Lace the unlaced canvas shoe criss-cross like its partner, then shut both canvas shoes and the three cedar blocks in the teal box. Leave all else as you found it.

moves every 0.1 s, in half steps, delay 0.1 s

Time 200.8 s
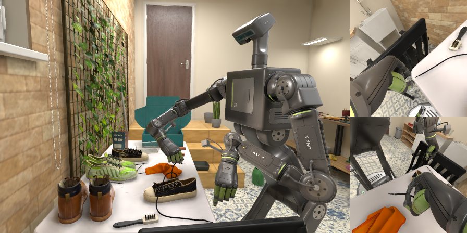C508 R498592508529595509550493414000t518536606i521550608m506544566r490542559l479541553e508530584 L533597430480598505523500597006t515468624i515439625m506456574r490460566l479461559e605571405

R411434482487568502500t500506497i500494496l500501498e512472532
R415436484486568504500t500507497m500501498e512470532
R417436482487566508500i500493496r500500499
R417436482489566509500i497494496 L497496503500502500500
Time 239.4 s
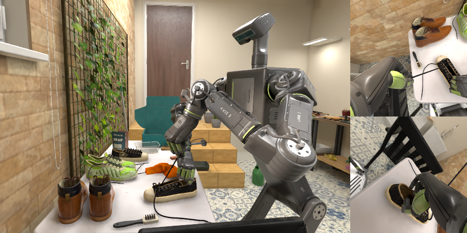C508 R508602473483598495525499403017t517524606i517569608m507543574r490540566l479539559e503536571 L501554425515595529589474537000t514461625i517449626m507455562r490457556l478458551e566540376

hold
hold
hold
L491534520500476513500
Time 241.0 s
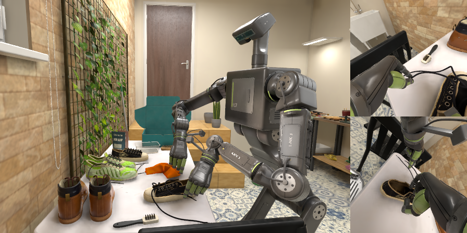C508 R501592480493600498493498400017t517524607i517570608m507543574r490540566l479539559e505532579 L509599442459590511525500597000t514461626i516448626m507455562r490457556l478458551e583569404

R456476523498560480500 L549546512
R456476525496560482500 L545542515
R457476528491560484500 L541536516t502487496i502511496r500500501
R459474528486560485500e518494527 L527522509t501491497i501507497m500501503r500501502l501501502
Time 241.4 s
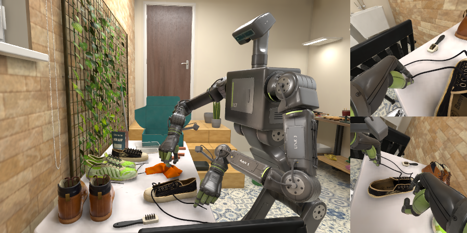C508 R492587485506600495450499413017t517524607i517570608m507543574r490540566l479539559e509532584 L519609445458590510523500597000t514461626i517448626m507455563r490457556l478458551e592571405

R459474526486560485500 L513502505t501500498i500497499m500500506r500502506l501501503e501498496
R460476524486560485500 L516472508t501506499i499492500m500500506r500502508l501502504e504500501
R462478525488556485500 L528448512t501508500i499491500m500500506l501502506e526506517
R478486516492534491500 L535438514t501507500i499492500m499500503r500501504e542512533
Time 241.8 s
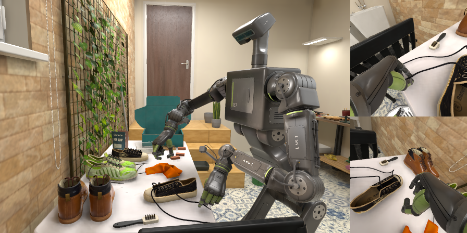C508 R483582491512597480417499444017t517524607i517570608m507543574r490540566l479539559e513531589 L523607447459590510524500597000t515463624i516443625m507455569r490460563l479460555e595571406

L535440514t500503500i499497500m499500502r500500502e542512538
L523462508i500499500m500500502l500500502e527508526
R503498499 Ll500500501
hold
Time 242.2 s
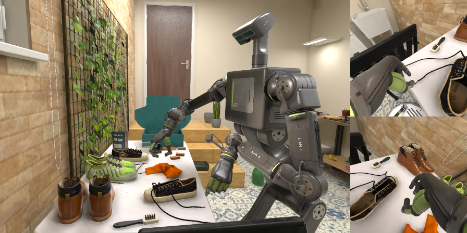C508 R481581492513596477412500452017t517524607i517570608m507543574r490540566l479539559e514531590 L529597449459590510523500597006t515468624i516439625m506456573r490460566l479461559e602574412

L501500498m500501501
hold
hold
Rt501498504i499503506
Rt501489513i498514514
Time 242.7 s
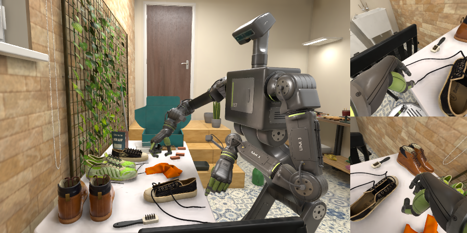C508 R481581492513597477412500452017t517524607i517570608m507543574r490540566l479539559e514531590 L529597449459590510523500597006t515468624i516439625m506457574r490460566l479461560e603574412

Rt502475517i498527516
Rt501468512i499530509
Rt499474504
Rt497487499i501508499
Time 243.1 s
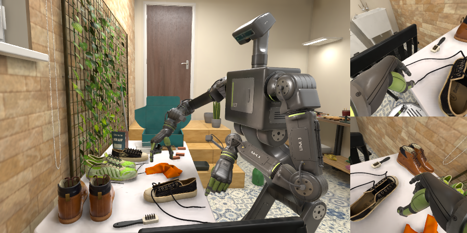C508 R481581492513597477412500452061t519496625i515601625m507543574r490540566l479539559e514531590 L529597449459590510523500597006t515468624i516439625m506457574r490460566l479461560e603574412

Rt497496499
Ri500501500
hold
Lt500504501i499493502
Lt500517503i499479503
Lt500533501i499465500
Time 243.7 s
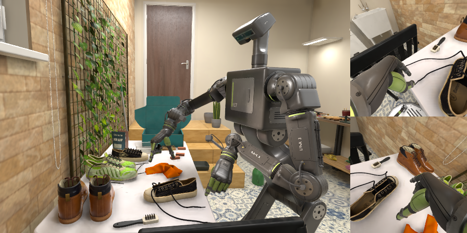C508 R481581492513597477412500452071t515488623i515604624m507543574r490540566l479539559e514531590 L529597448459590510523500597007t515469625i515437626m506457574r490460566l479461560e603574412

Lt500538498i500465497
Lt501528496i501476496
hold
Lt500505498
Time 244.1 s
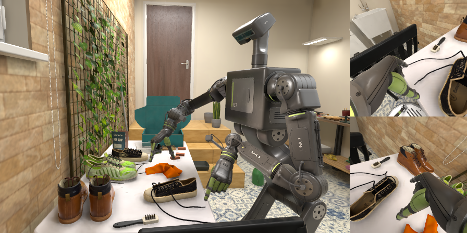C508 R481581492513597477412500452070t515488623i515604624m507543574r490540566l479539559e514531590 L529597448459590510523500597065t515507625i515398625m506457574r490460566l479461560e603574412

hold
Rt500505501i500494501 L501500498501508498500t499495501i499505501
Rt500511501i500488501 L494504485499544497500t500485501i500512501e529478445
Rt500514501i500488501 L487506470498580499500t500483498i500512501e535446379
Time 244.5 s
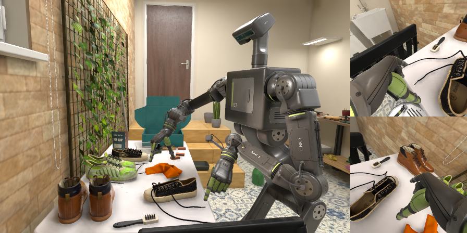C508 R481581492513597477412500452068t515489623i515602625m507543574r490540566l479539559e514531590 L529597449459591511525500597069t515511623i515398625m506457574r490460566l479461560e603573412

Rt500513500 L487508464499600497500t500487495i500507499e517410339
Rt500512500i500492499 L484506465499604497500t500489488i500508490e496386338
Rt500512500i500490500 L483506469501604498500t501490485i500510485e484372359
R499500502500502500500t500513500i500490500 L484506471501602498500t501488488i501510484e472374389
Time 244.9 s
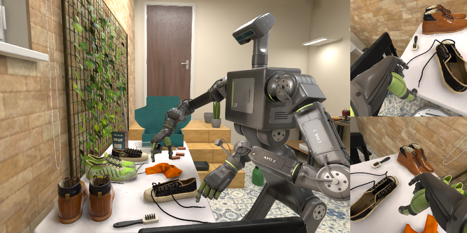C508 R481581492513597477412500452045t515506624i515589626m507543574r490540566l479539559e514532590 L526599443476592531580501560042t515492619i515412624m506457574r490460566l479461560e606557383

Rt500511500i500488500 L486504474501590498500t501488493i501509490
R502498501t500509500i500488500 L486502478500578500500t501490498i501510496
Rt500508500i500487500 L489500482500570500500t501489499i501510499
Rt499509500i500487500 L491500484499558502500i502511500
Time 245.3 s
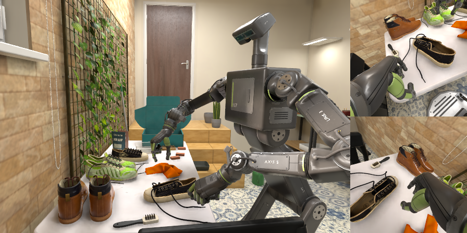C508 R481581492512597477412500453024t515519625i515574626m507543574r490540566l479539559e514532590 L524602439502592538600500497021t517477607i516426608m506457574r490460566l479461560e598535365

Rt500510500i500493500 L491500489499548502500i501505500
Rt500501499i500497499 L492500491500544500500i500505500e441452488
Rt501505499i501492498m500500499r500500499l500500499 L492500491500544500500t500506500i500502499
Rt500500499i500497500m499500500l500500501 L493500489500544500500t500503500i500502500
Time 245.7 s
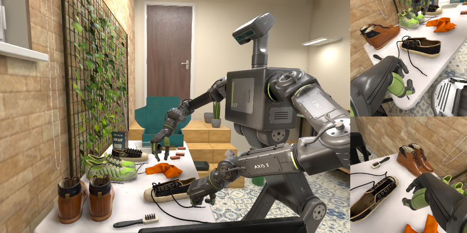C508 R481581492512597477412500453009t515529624i515563626m507543574r490540566l479539559e514532590 L523602436515593534591500459009t517469606i518435608m506457574r490460566l479461560e587524361

Rt500505499i500495499m500500499l500500499 L494502492500548500500t500501500
Rt500508498i501494498m500500497r500500497l500500498 L496502492499552502500t500496498i500504498m500500499r500500499l500500499e478528514
Rt500501501i500502500m500500501r500500501l500500501 L496500494501554503500t500498500i500501500m500499500r500501500l501500500e481540519
Rt500498501i500502501m500500501r500500501l500500501 L495502490501562503500t501496499i501504499m500500499r500500499l500500499
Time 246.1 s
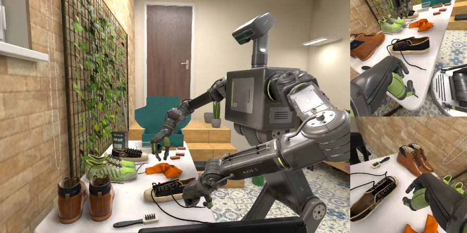C508 R481581492513597477412500453002t515533623i516557624m506543573r490540565l479539558e514532590 L521604432525593526572500431009t517471606i518438608m506457574r490460566l479461559e579523362

Rt500501500i500499500m500501500r500501500l501500500 L490504486499580502500t500499501i500498501m500500501r500500501l500500501
Rt500500501i500503501m500500501r500500501l501500500 L489508483499596504500
Ri499503501m500500501 L489506483499602504500
Rl500500501 L494506485499584502500
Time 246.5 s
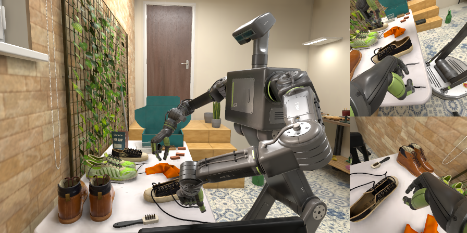C508 R481581492512597477412500453002t515534624i516557624m506544573r490541565l479539559e514532590 L520605429534594509523501403007t518469606i518438608m506457574r490460566l479461560e566530370

L498502493497544501500
L503500497497512501500
hold
L503498499500500500500
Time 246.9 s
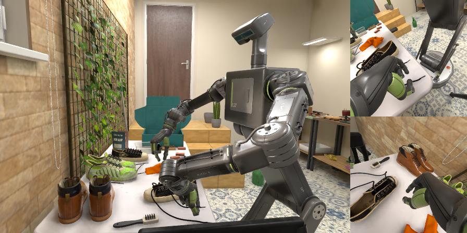C508 R481581492513597477412500453004t515533625i515561626m506544574r490540567l479539560e514532590 L518606426534594495485500401007t517469606i518437608m506457574r490460566l479461560e557531376

hold
hold
hold
R501498503 L501498503
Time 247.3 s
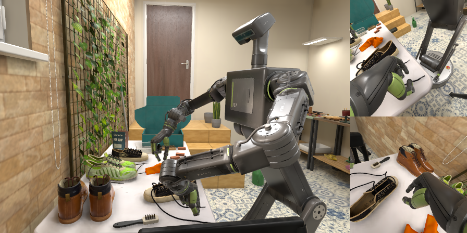C508 R481581492513597477412500453004t515533625i515561626m506544574r490540567l479539560e514532590 L518606426534594495485500401007t517469606i518437608m506457574r490460566l479461560e557531376

hold
hold
hold
L499520497
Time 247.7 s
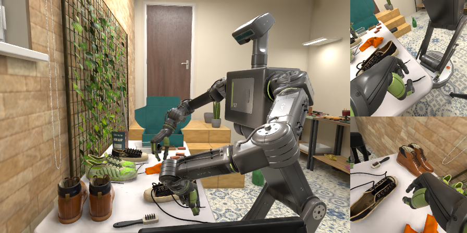C508 R481581492512597477412500453004t515533625i515561626m506544574r490540567l479539560e514531590 L518606426534594495485500401007t517469606i518437608m506457574r490460566l479461560e557531376

L495540496e485514518
L495540496
L497530497
L503526499
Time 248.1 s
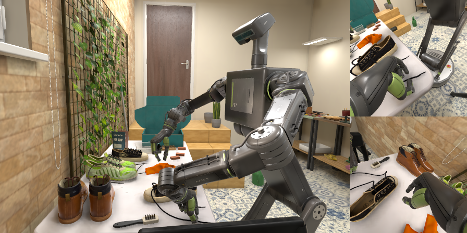C508 R481581492513597477412500453004t515533625i515561626m506544574r490540567l479539560e514532590 L517613426534594495485500401007t517469606i518437608m506457574r490460566l479461560e555534379

L503522499
hold
L502502501
Lt500495500i500505500
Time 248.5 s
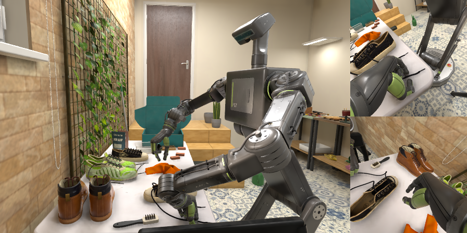C508 R481581492512597477412500453004t515533625i515561626m506544574r490540567l479539560e514531590 L517617425534594495485500401007t518469606i518437608m506457574r490460566l479461560e554536381

hold
Li501505500
Li501505500
Li501505500
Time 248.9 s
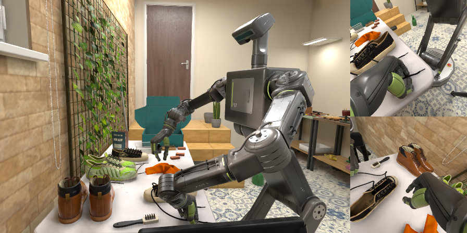C508 R481581492513597477412500453004t515533625i515561626m506544574r490540567l479539560e514531590 L517617425534594495485500401000t518464606i519442608m506457574r490460566l479461560e554536381

Lt499499500i500505500
Lt499498500i500505499
Lt500497500i501505499
Lt500497500
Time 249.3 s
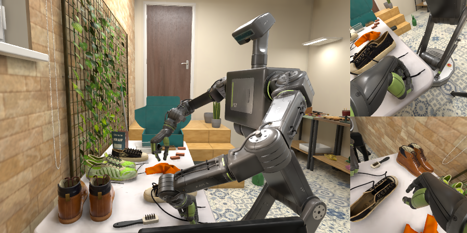C508 R481581492512597477412500453004t515533625i515561626m506544574r490540567l479539560e514531590 L517617425534594495485500401000t517463606i519448608m507457574r490460566l479461560e554536381

Lt500496500i501505498
Lt500499500i500502499
Lt500497498i500504497m500500499r500500498l500500499
Lt500494497i501506496m500500497r500500497l501500497
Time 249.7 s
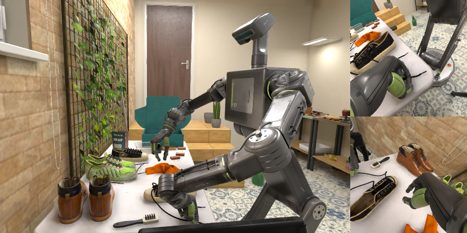C508 R481581492513597477412500453004t515533625i515561626m506544574r490540567l479539560e514532590 L517617425534594495485500401000t518463607i519448609m506457574r490460566l479461560e554536381

Lt500493496i501507495
Lm500500497r500500497l501499497
Lm500500497r500500497l501500497
Lm500500497r500500497
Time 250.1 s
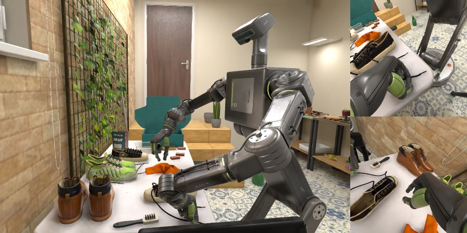C508 R481581492513597477412500453004t515533625i515561626m506544574r490540567l479539560e514532590 L517617425534594495485500401000t518463606i519449608m507457571r490460563l479461557e554536381

Lm500500497r500500497l500500498
Lm500500497r500500497l500500498
Lm500500497l500500498
L502496501m500500497r500499497l500499498
L502492501m500500497
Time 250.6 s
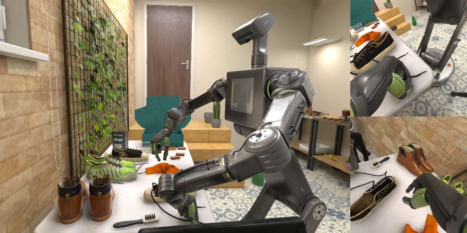C508 R481581492513597477412500453004t515533625i515561626m506544574r490540567l479539560e514532590 L517617425534594495485500401000t518463606i519449608m507456566r490460559l479461553e554536381

L501488498t500494497i501506496m500499498l500499499
L501486498t500496499i501504498r499498499l500499499
L502480501t500497499m500499501r499498500l500499500
L502476501m500500502r500499501l500500501
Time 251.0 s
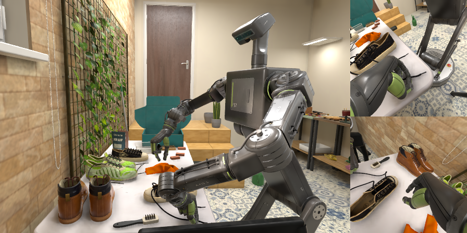C508 R481581492513597477412500453004t515533625i515561626m506544574r490540567l479539560e514532590 L517615425534594495485500401000t518463606i519449608m507456564r490459557l479459552e554535380

L502482501r500500502l500500502
Lm500500502
hold
Lr500500501
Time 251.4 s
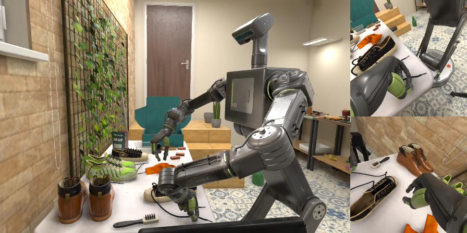C508 R481581492512597477412500453004t515533625i515561626m506544574r490540567l479539560e514531590 L517612425534594495485500401000t518463607i520449608m507456566r490458558l478459553e555534379

hold
hold
hold
hold
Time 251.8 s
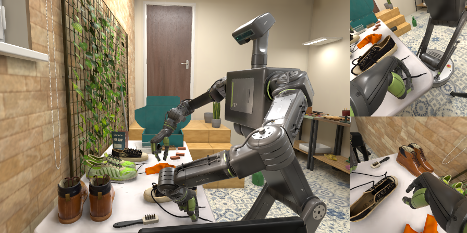C508 R481581492513597477412500453004t515533625i515561626m506544574r490540567l479539560e514531590 L517612425534594495485500401000t518463607i520449608m507455567r490458559l478459553e555534379

L500466500
L496434501500498500500
L475422498502482505500e509462473
L457426496507466511500
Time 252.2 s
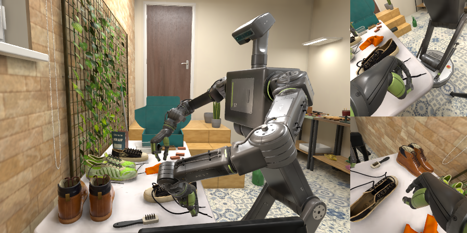C508 R481581492513597477412500453004t515533625i515561626m506544574r490540567l479539560e514531590 L517606425534594495485500401000t518463607i520449608m507455567r490458559l478459553e556531377

L439424494509452516500
L430424495511446518500
L425424496511444518500
L425426498511444518500
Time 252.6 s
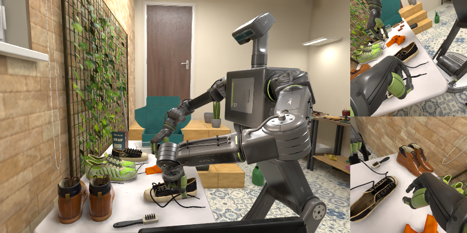C508 R481581492513597477412500453004t515533625i515561626m506544574r490540567l479539560e514531590 L504590425523597510517506402000t518463607i520449608m507455567r490458559l478459553e561525370

L425426498511442518500e519476481
L427428496511444518500t500496498e518476483
L429428497511444518500t500495498i500505497m500500499r500500499e511474487
L432432500511444518500i501506496m500500498r500500498l501500499
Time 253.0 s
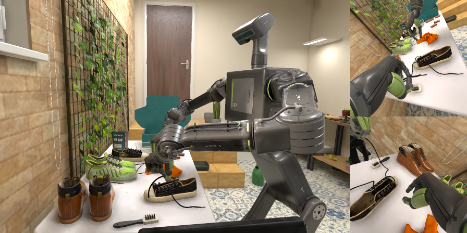C508 R481581492513597477412500453004t515533625i515561626m506544574r490540567l479539560e514532590 L486574425502597523555518418000t518463607i520449608m507455567r490458559l478459553e565520366

L447456505507448517500t500494497m500500497r500499498l500500498
L466480514506452515500t501493496i502507495r500499498
L487506519502462511500l500499499
L507526523501474509500t500494497r500499499l500499499e508522503
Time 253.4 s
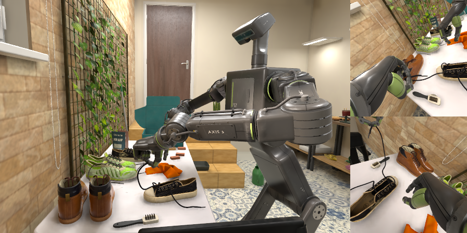C508 R481581492512597477412500453004t515533625i515561626m506544574r490540567l479539560e514531590 L473565426481595526578531446000t518462607i521449608m507455564r490457557l478459552e566514364

L516538527499480508500t499496498i496504498e518558508
R501500496500502500500 L519544525497478508500t499497498i495502498m500500501r499500500l501500500e523584518
R500506475497520490500 L522552529497474509500i497503498m500500502r500501501l501501502e530600529
R499512453492542480500 L525560532497472509500t501496498r500501502e535610541
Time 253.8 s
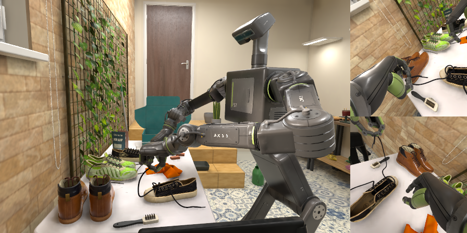C508 R481581492512597477412500453004t515533625i515561626m506544574r490540567l479539560e514532590 L475572432471593522584536460000t517463606i520449608m507455564r490457556l478458551e570524366

R497524442491548478500 L528568537496468511500i501504497e540616556
R497538440492544480500 L531576540495464513500t502495498i501505497
R498546444493538483500 L526568541496470511500t502494497m500500499r500500499l500500499
R498550449493536485500 L515552537496482507500i501506496m500500498r500499498e529576569
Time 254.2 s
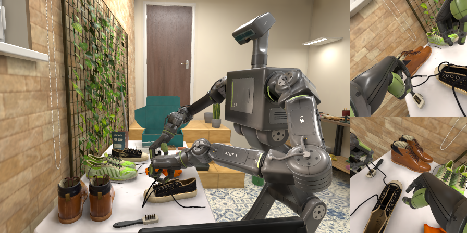C508 R480587480518592466402513483004t515533625i515561626m506544574r490540567l479539560e511543577 L480586440460591513588542479000t516463606i520449608m507455565r490458558l479459553e579549377

R500540464493528489500 L504530527497492503500l500499498
R501518484 L501514511t501496499i500504498l500500499
L501502503m500500501r500501501l501500501
R500498500500500500500 Lm500500502
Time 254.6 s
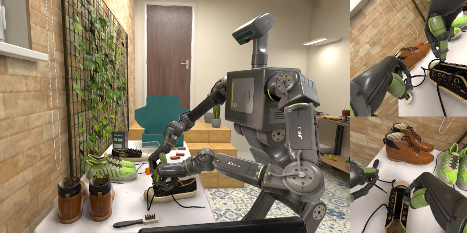C508 R480595472518589459402521501004t515533625i515561626m506544574r490540567l479539560e513551567 L482593445456590508589545487000t517463606i520449608m507455564r490457557l478458551e583559387

Lr500501502l501501502
R502496501 Lm500500502
hold
hold
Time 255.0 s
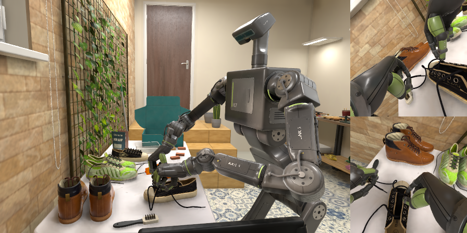C508 R480595472519589459402521501004t515533625i515561626m506544574r490540567l479539560e513551567 L482593445456590508589544486000t516463607i520449609m507455566r490458559l479460553e583559387

hold
hold
R532496498514494520500 L505502510509496503500
R559496495526490536500 L507506517518492504500
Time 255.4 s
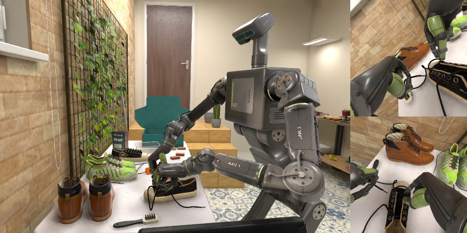C508 R480595472519589459402521501004t515533625i515561626m506544574r490540567l479539560e513551567 L482593445456590508589544486000t516463607i520449609m507455566r490458559l479460553e583559387

R554506489521490532500 L508506513514494503500
R529520489513494517500
R510532491506498506500e504510482
R498532489e502506488
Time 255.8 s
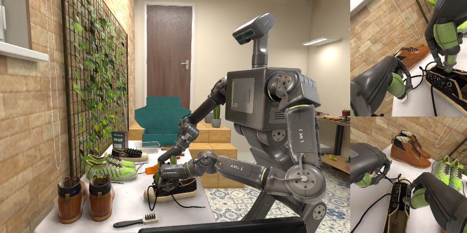C508 R489597471502596474400501496004t515533625i515561626m506544574r490540567l479539560e515555562 L483594448454588514588547494000t516463607i520449609m507455566r490458559l479460553e586562390

R485524489e498502489
R482522485t499500499i499505501
R479506482
R492498480i500504500
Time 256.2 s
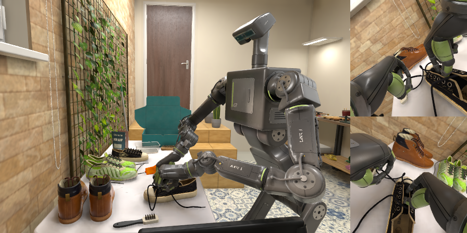C508 R486602468501597474400500496004t515533625i516559625m506544574r490540567l479539560e514555558 L483595448454588514588547494000t516463607i520449609m507455566r490458559l479460553e586562390

R501498485i500502500
R502498494
Rt502499501
hold
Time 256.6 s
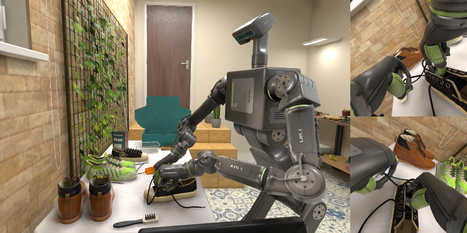C508 R484602465501597474400500496005t514533624i516562625m506544575r490540567l479539560e513556556 L483594448454588514588547494000t516463607i520449609m507455566r490458559l479460553e586562390

hold
hold
Rt502500500
hold
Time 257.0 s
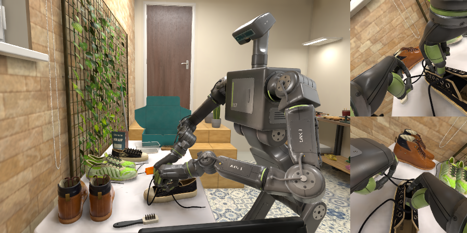C508 R484602465501597474400500496006t514532625i516562625m506544575r490540567l479539560e513556556 L483595448454588514588547494000t516463607i520449609m507455566r490458559l479460553e586562390

Rt503501500
Ri499500501
hold
hold
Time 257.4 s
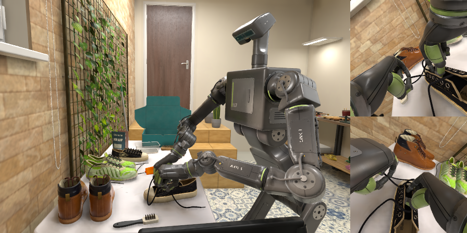C508 R484602465501597474400500496005t515532624i515562626m506544575r490540567l479539560e513556556 L483594448454588514588547494000t516463607i520449609m507455566r490458559l479460553e586562390

hold
hold
Rt500499500
Ri500500499
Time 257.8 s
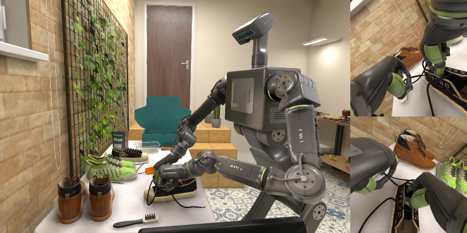C508 R484602465501597474400500496005t516533624i515562626m506544574r490540567l479539560e513556556 L483595448454588514588547494000t516463607i520449609m507455566r490458559l479460553e586562390

R502498501
Rt499499500 L506500502
L510500501
hold
hold
